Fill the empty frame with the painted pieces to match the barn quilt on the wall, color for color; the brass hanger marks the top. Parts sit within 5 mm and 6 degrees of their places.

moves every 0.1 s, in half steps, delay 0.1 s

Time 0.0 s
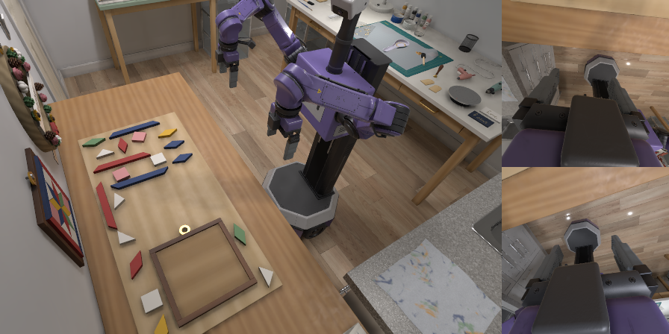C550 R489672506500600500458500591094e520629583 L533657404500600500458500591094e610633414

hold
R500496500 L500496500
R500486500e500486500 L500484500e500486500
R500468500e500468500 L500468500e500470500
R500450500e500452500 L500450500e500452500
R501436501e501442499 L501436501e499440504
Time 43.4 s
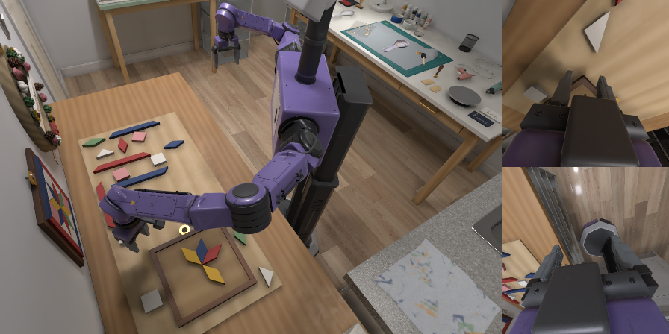C550 R485687556500600500589500545094e555664591 L428715352501600499534500594048e509635336

L405530538501506503500
L439526524
hold
hold
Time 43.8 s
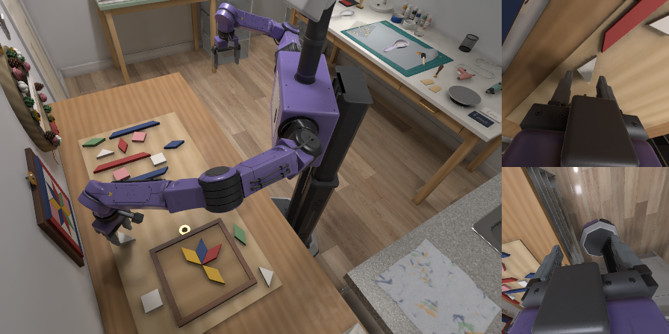C550 R485687556500600500589500545094e555664591 L414719358501600500537500593048e493637349

hold
hold
hold
L501516498e503512495
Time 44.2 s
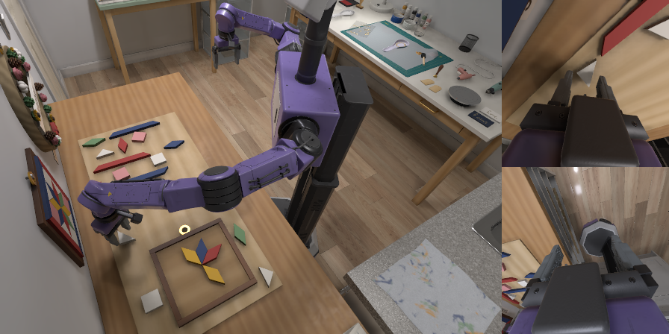C550 R485687556500600500589500545094e555664591 L413720358500600500537500593048e492638350

L502530497
L505538496
L502534497
L501522498
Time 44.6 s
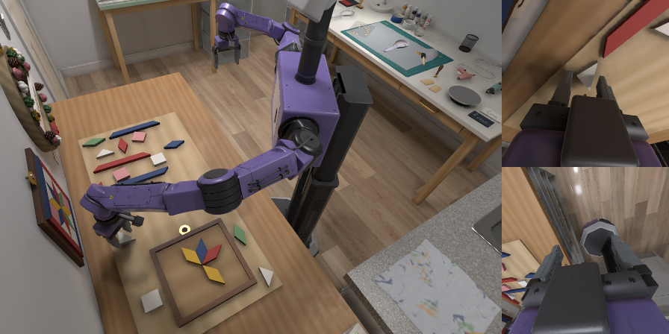C550 R485687556500600500589500545094e555664591 L413724358500600500537500593048e492640350

L500512500
hold
L500502500500500500460
L500500500500500500460
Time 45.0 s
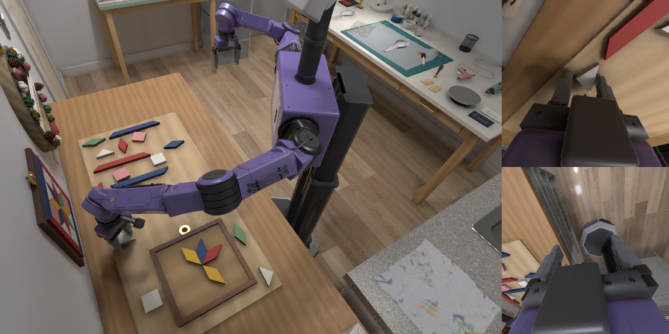C550 R485687556500600500589500545094e555664591 L413726358500600500537500593048e492641350

L500500500500500500460
L500500500500500500490
L500500500500500500490
L500500500502500501490
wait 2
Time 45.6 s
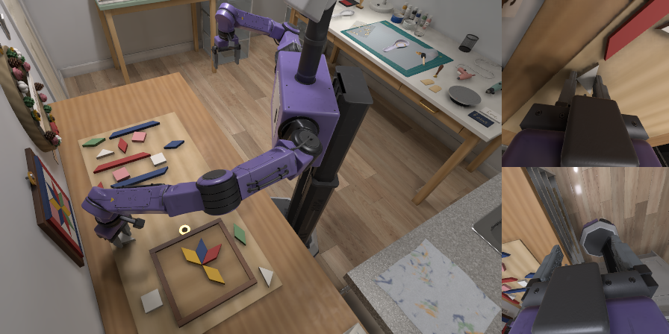C550 R485687556500600500589500545094e555664591 L413726358500600500537500593034e492641350

L500500500500500500500
hold
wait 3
L500480500
L504460501500498500500
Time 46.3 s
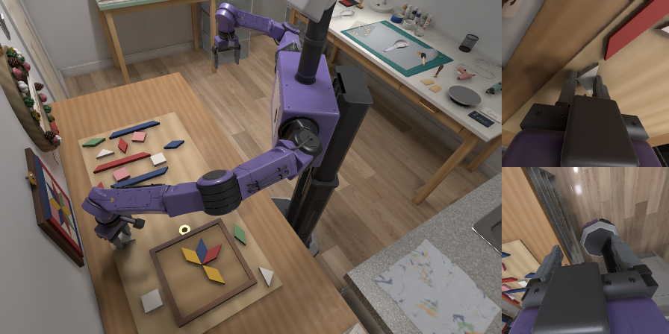C550 R485687556500600500589500545094e555664591 L413726358500600500537500593034e492641350

L523444498500486500500
L548440496500470500500
L576452493500458500500e571460443
L599464491501452498500e586468434
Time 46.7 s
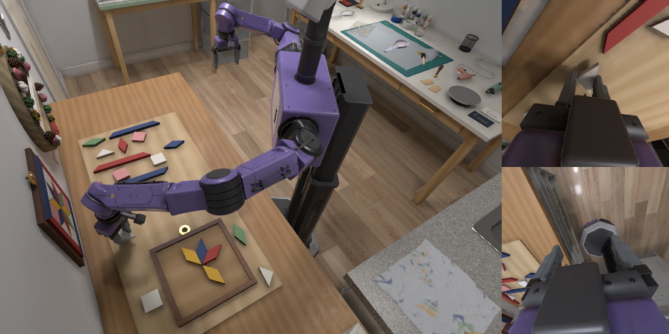C550 R485687556501600500589500545094e555664591 L416719357499600500532500595034e495637347

L614480491501452498500e595482431
L618488491501450498500e602494433
L620496492501450498500e604510436
L621500493499450497500e610530438
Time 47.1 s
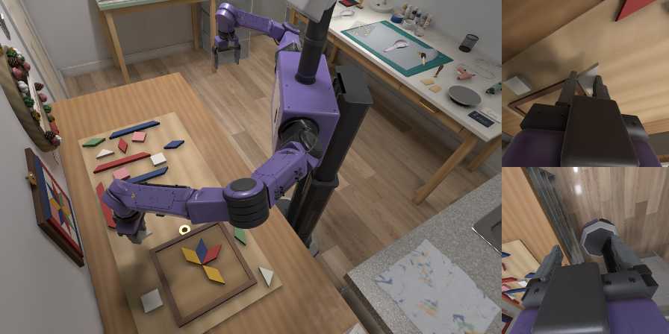C550 R485687556501600500589500545094e555664591 L431715356499600500507500600034e509633337

L621506493499450497500e615552441
L623508492499450497500
L620512495501450498500
L616516497501452498500e625666474
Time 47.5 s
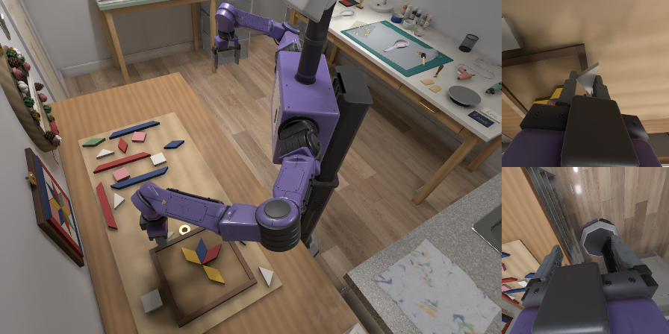C550 R485687556501600500589500545094e555664591 L450715354499600499480500598034e527639327

L599524498501454498500
L580530495499458497500
L552524493498468499500
hold
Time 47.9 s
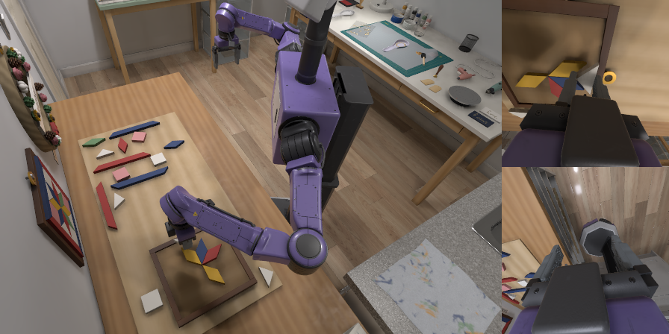C550 R485687556500600500589500545094e555663591 L466718354499600501456499590034e545663324

L511506498498492499500
hold
hold
hold
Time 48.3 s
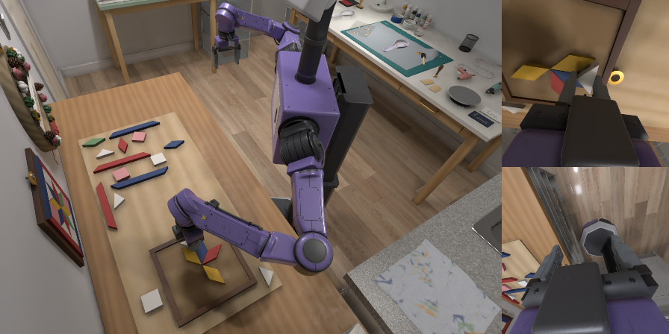C550 R485687556500600500589500545094e555663591 L470719353500600500449500586034e549668325

L500508500
L500516500500502500500
L501522498
L502520497
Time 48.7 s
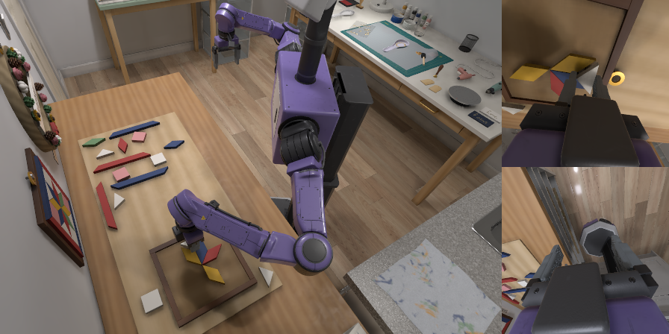C550 R485687556500600500589500545094e555663591 L470721353500600500450500586034e549668325

L502516497
L502510497
L501506498
L501502498500500500510
